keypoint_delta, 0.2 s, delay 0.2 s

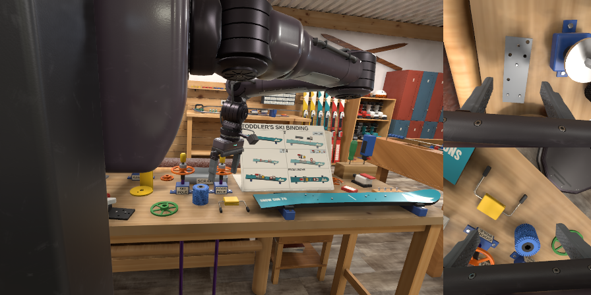R 22 257 684, -10 99 4, -62 -4 -79, 110. L -534 289 873, 0 100 -1, 4 -1 -100, 68. Base. Camera 385, 1 24 97, 100 -6 0

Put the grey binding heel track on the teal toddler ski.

R500500500 L485541500500502498500500507 B500500500
